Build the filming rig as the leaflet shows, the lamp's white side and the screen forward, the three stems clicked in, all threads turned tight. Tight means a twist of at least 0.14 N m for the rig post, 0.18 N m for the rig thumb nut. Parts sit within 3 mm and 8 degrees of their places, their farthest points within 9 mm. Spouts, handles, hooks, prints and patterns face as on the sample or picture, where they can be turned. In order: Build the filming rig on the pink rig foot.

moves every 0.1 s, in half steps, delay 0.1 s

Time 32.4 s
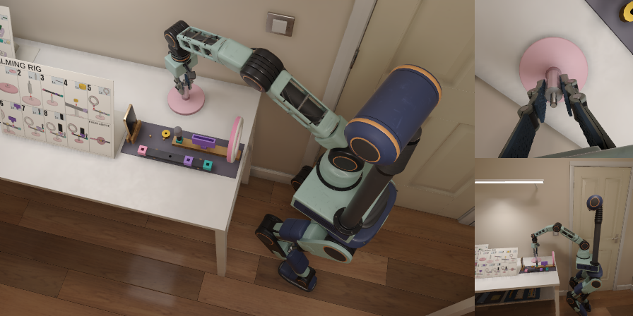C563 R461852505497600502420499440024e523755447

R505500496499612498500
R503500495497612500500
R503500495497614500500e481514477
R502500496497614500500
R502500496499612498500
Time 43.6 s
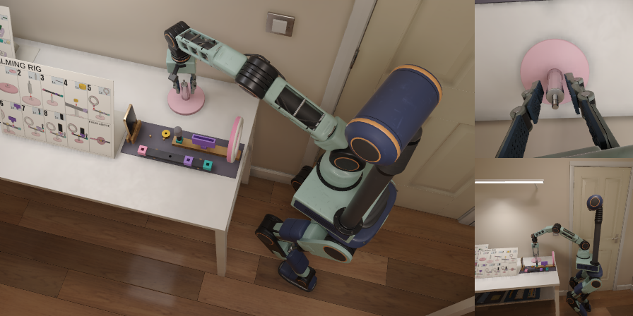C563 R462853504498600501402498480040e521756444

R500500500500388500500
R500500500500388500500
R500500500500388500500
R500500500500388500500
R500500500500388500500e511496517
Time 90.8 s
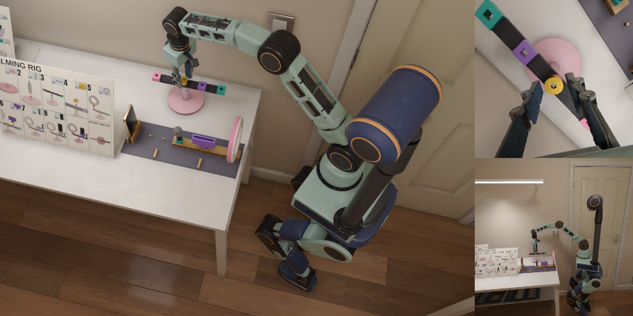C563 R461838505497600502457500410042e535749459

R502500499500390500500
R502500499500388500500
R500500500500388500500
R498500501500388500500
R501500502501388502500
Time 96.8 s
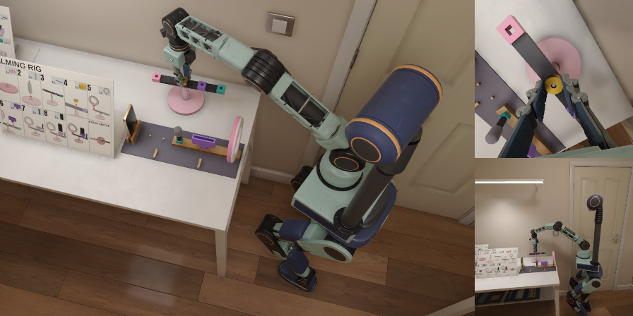C563 R461839504498600502555500583027e524752443

hold
hold
hold
R500498500
R500484500
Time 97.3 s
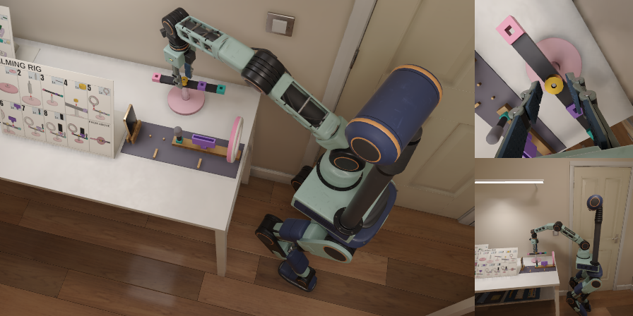C563 R461839504498600502556500583043e524752443

R502466499
R508452491498496501500
R518448478496490501500
R533454458491472502500
R546462439487452506500
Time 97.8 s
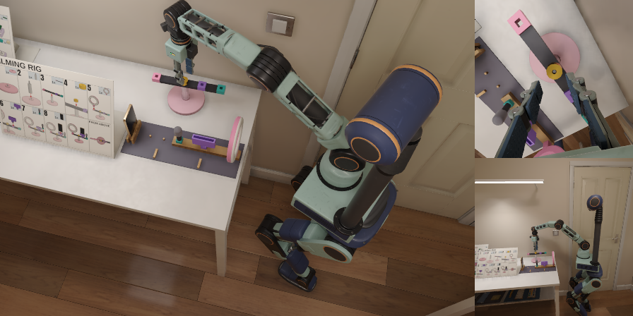C563 R465827499497600499547503588043e530744441

R552470434482440510500
R552474434479432512500
R549478437479428515500
R550478438481430518500
R550478438481432521500
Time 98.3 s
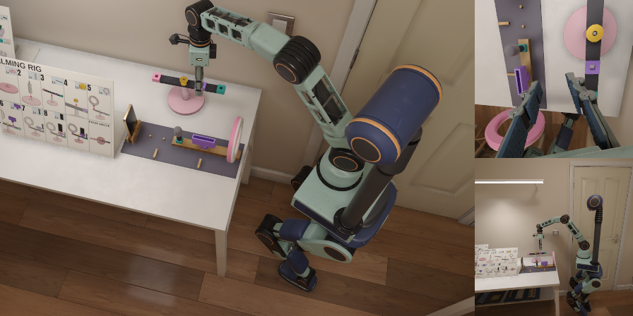C563 R478821483492598482492517598043e543732439

R549478437481432524500
R549478437483432527500
R548478438484434528500
R550478438484434531500
R549478437484436534500
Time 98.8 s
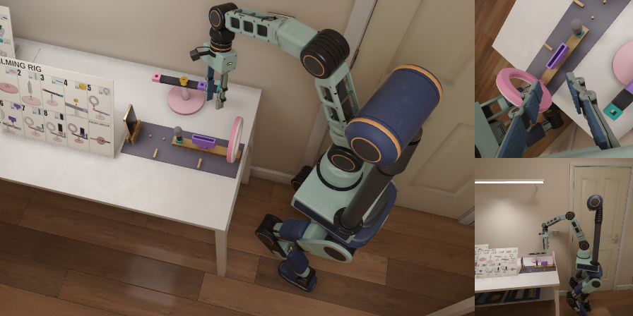C563 R493815464487591460427518566043e561723436

R551478436483438537500
R551482436486444537500
R549494440490458529500
R542506447494472518500
R528520467496486508500
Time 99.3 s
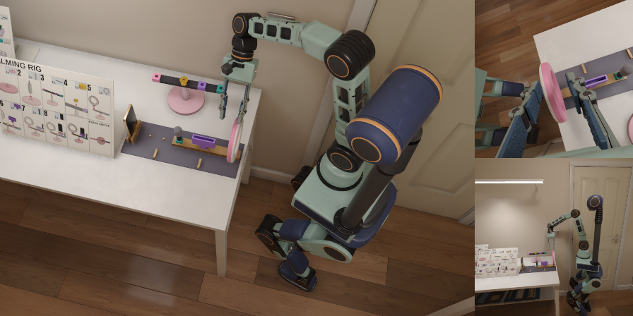C563 R505812449484583447404499527043e572719432

R510526487
R502518496
R500506500
R500502500500498500500
hold
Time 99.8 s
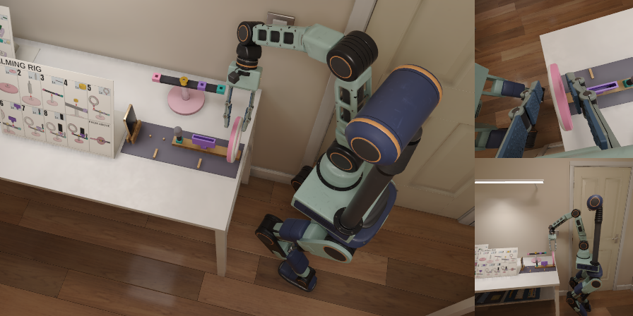C563 R508817446485582445403497523043e573718431

R500500500500500500500
R500502500
R501514502
R501528502
R500534500
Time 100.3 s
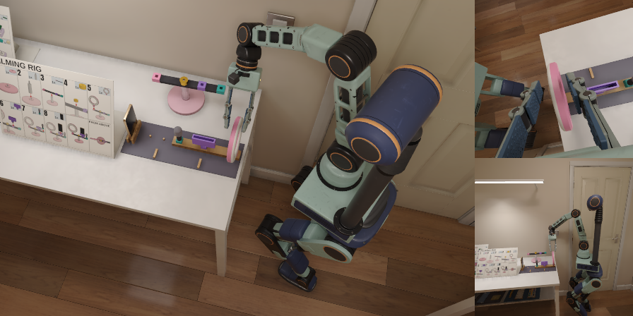C563 R508819446485582445403497523043e572718432

R500534500
R500530500
R501524502
R500514500
R500504500
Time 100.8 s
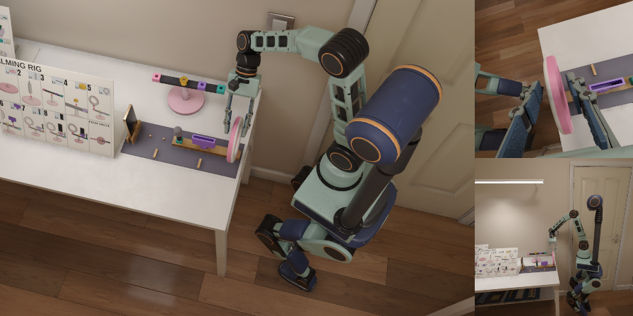C563 R508827446485582445403497523043e569720435

hold
R500498500500502500466
R500500500
hold
hold
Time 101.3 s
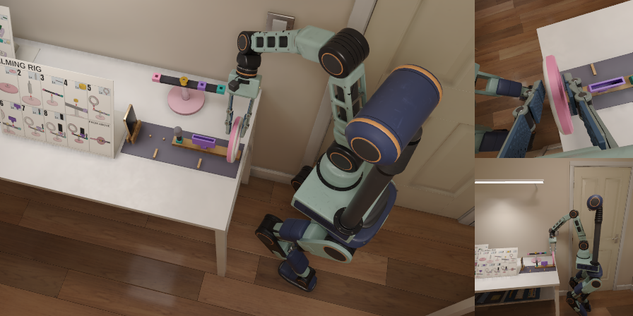C563 R508827446484582445403497524022e569720434

hold
hold
hold
hold
R500482500
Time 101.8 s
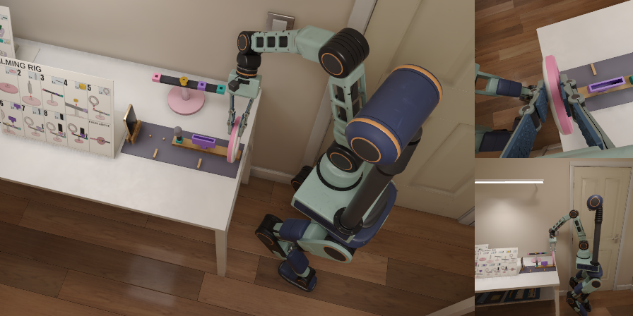C563 R508827446484582445403497524020e569720435

R497462503
R486448511502502499500
R473446524503506497500
R451452545505520496500
R431462561508534494500
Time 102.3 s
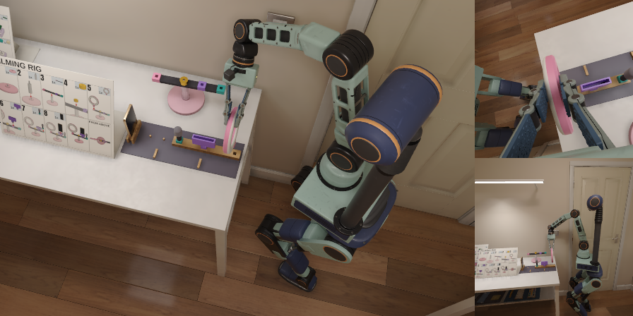C563 R503815450483583447404498528020e571719433

R423470570509546492500
R422472572511556494500
R425472569510560497500
R423470570509560498500
R422472572507560499500
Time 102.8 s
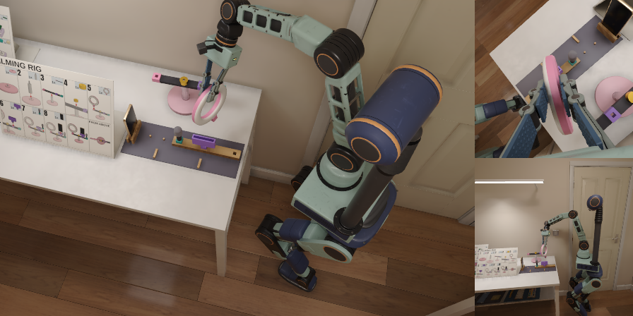C563 R481805471465588468431499573020e565721435

R423474570507560502500
R423472570505562506500
R423470570503562507500
R422470572500560510500
R420470573500560513500
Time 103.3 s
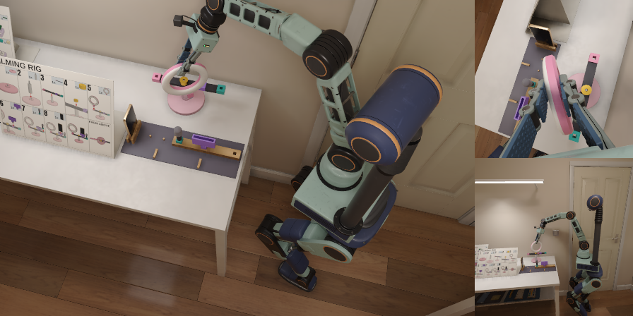C563 R460797490450586494481496598020e558724436

R423472573500556516500
R423474570500550516500
R429482565500536513500
R442496555499522508500
R463514537499510506500
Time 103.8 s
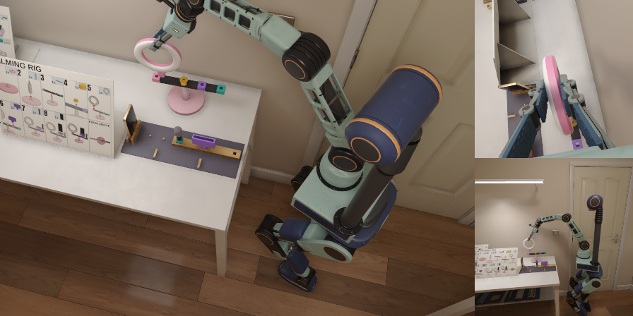C563 R441791507442580512519499598020e546731440

R483524517501504504500
R497516503
R503506500
R501500502
hold
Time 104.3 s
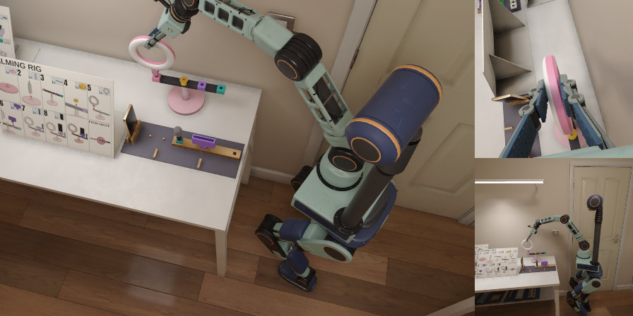C563 R439795509440579514521499598020e544732441

R500500500
R500504500
R497508500502500499500
R497510500
R500508500
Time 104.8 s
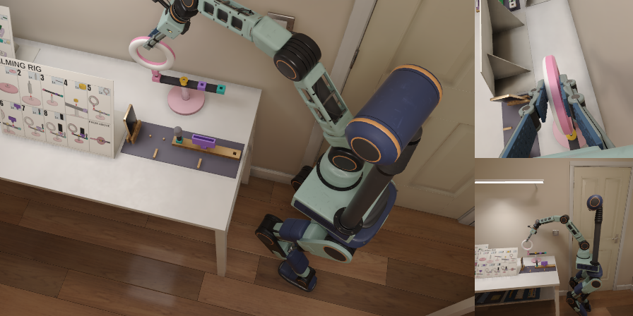C563 R438796509441579514521498598020e544733441

R503508500
R502508499
R500510500
R500510500
R500510500
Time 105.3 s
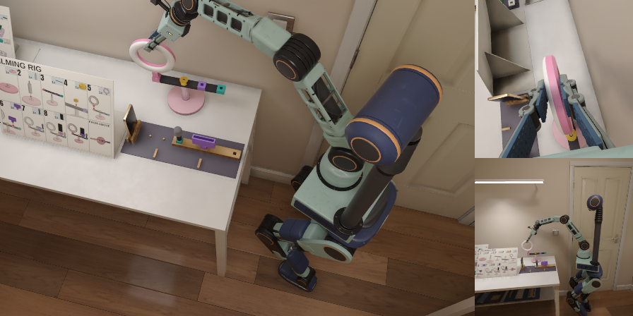C563 R438799509441579514521498598020e543733441

R500510500
R500512500
R500512500
R501514502
R501518502
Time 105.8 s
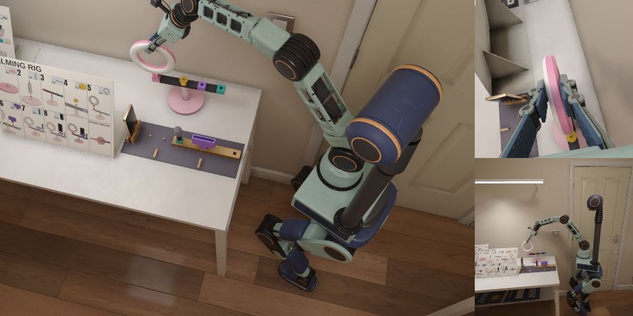C563 R438800509441579514521498598020e543733442

R500524500
R500528500
R500530500
R500536500
R500540500
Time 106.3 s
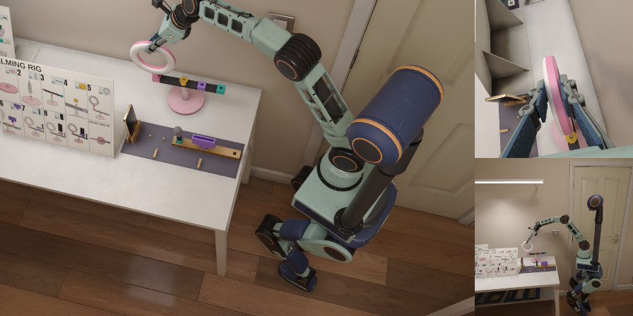C563 R438801509440578515521497598020e543733442

R500546500
R501550502498502494500
R497504503499500498500
R498504501498500494500
hold
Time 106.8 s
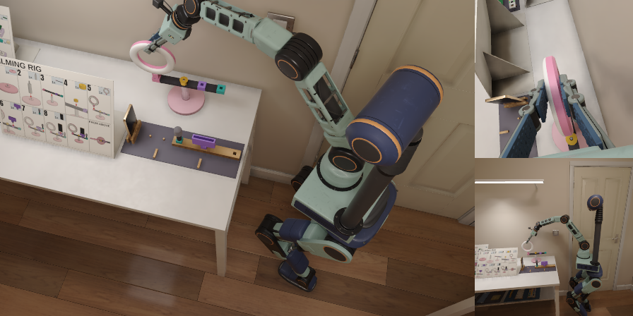C563 R438801509439578515521498598020e544733441

hold
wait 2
R503502500499500496500
R503498500
hold
hold
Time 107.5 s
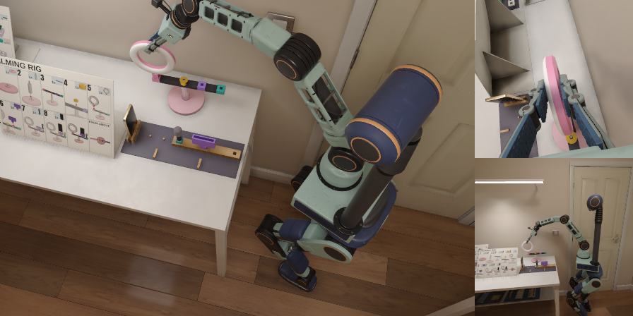C563 R438801509440579514521498598020e544733441

R502496499
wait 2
R501496502499502498524
hold
R502498499500500497500
hold
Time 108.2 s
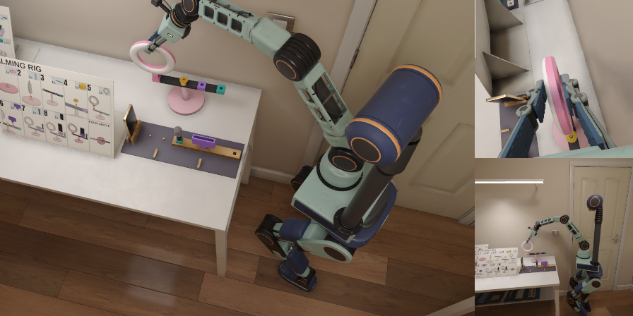C563 R438800510440579515522498598032e543733441

hold
hold
R506492498
R516478497
R528464493
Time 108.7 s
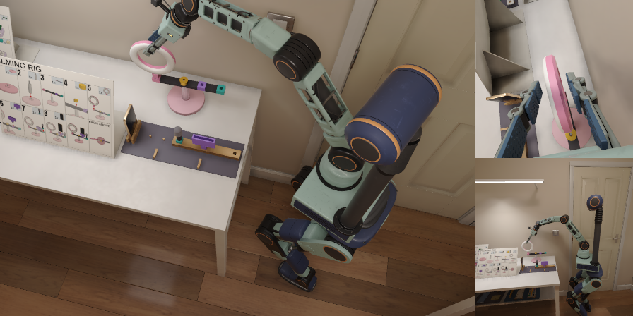C563 R440798509441580515521498598045e544732441

R535458487
R544466469499500498500
R557484443499500496500
R562504424498500494500
R561520414498500491500
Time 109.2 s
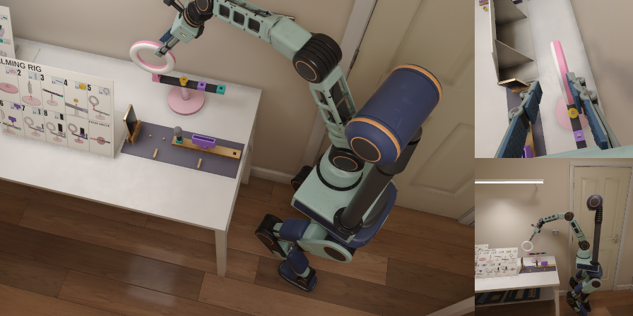C563 R451792500442580514521498598045e554725434

R557534412498502488497
R555540409497502487500
R555538412496500488500
R555540412496500488500
R553542413496500488500
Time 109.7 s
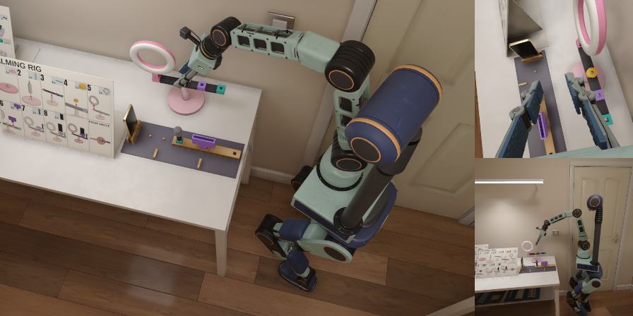C563 R467801476449585513522498598041e571718423

R551548414497500487500
R548562422497502487497
R541576433496502488500
R531590449496500488500
R522600464497500490500
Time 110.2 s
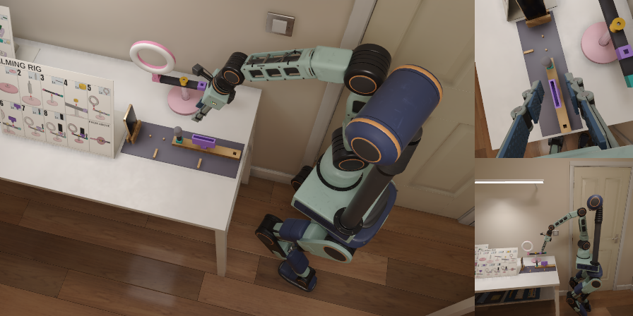C563 R479818455458590511523499597038e580716420

R514600479498500491500
R508592491498500494500
R504572499
R503554500
R500532500
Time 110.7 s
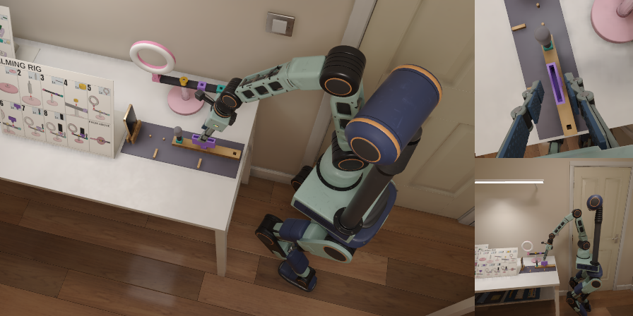C563 R481843451463593509523500597039e565719421

hold
hold
hold
hold
R498514501
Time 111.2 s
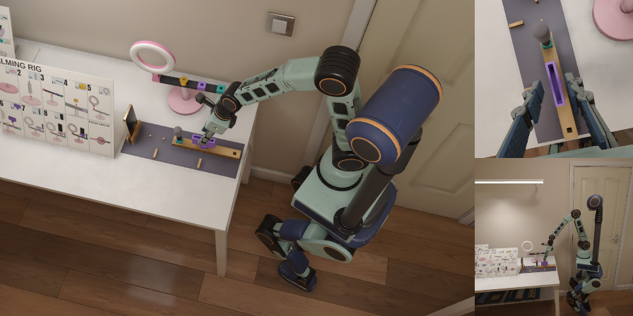C563 R481845451463593509523500597039e564720421

R497530503
R497538503
R497536500501500502500
R500530500
R500524500
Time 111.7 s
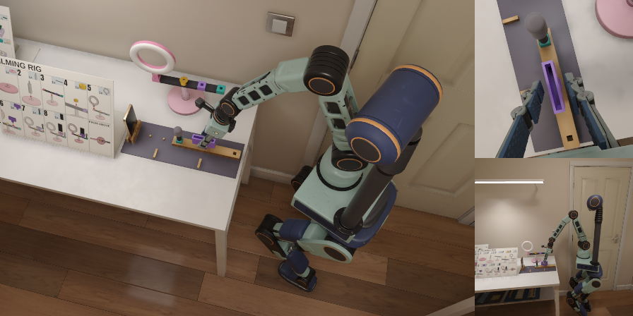C563 R480853451463592510523499597039e558722423

R500514500
hold
hold
R500500500500500500468
hold
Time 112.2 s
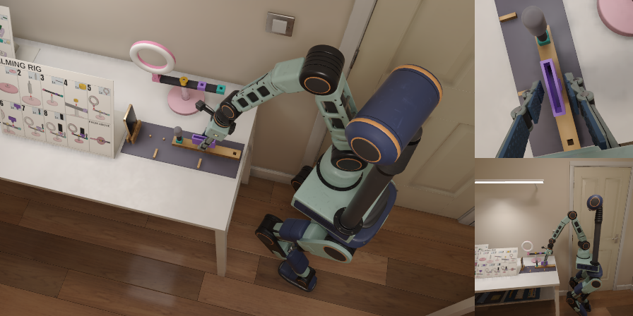C563 R480855451463592510523499597037e556723424

hold
hold
hold
hold
hold
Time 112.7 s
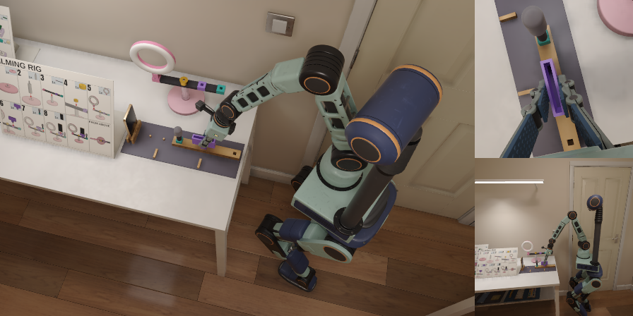C563 R480855451463592510523499597016e556723424

hold
R500484500
R500464503
R500448513
R499444527
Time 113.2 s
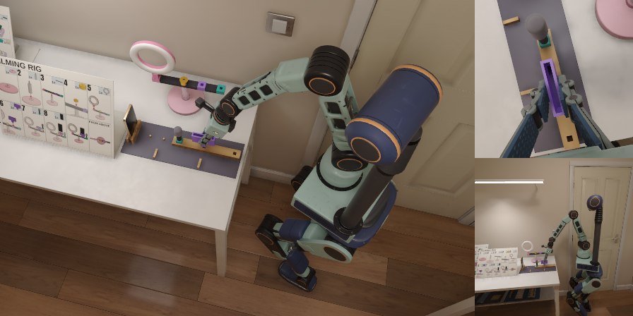C563 R480849452462592510523499597016e560721422

R496442552
R495444576500498500500
R495448589
R495452592
R495454592500498500500
